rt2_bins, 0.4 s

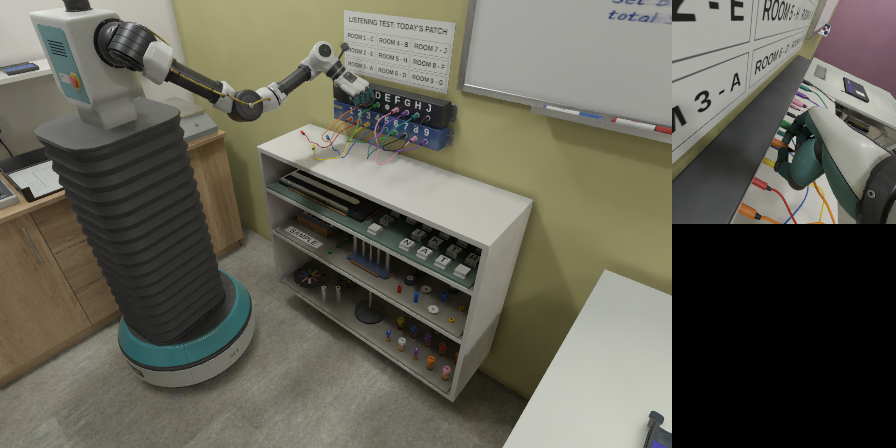R 573 -561 1036, 32 -12 -94, -7 -99 11, 0, tips 18 37 106, 18 57 109, 6 45 63, -10 43 56, -22 42 51. Base. Camera -638 -1295 1549, 66 48 -58, 57 -82 -3

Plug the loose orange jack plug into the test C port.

0 127 129 128 128 129 128 236 125 109 137 124 147 138 128 128 128 128 128 128 128 128 128 128 128 128
